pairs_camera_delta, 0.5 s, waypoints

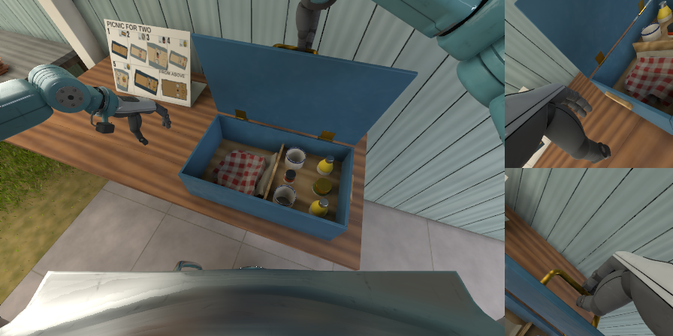R 115 -273 447, 0 54 84, 33 -80 51, 3, tips 15 34 124, 21 52 126, 4 52 125. L -281 -105 563, 0 54 84, -56 69 -45, 65, tips 15 -7 125, 21 -86 126, 4 -86 126. Base. Head 0 57. Camera 629, 0 -54 -84

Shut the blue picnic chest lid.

R: position x=+0 y=+0 z=+0 grip=-3 thumb thumb_x=+1 thumb_y=+15 thumb_z=-4 index index_x=-1 index_y=-9 index_z=-4 middle middle_x=+0 middle_y=-4 middle_z=-2 | L: position x=+0 y=+0 z=+0 grip=-1 thumb thumb_x=+0 thumb_y=+0 thumb_z=+0 index index_x=+0 index_y=+0 index_z=+0 middle middle_x=+0 middle_y=+0 middle_z=+0 | head pan=-0.1 tilt=-0.2
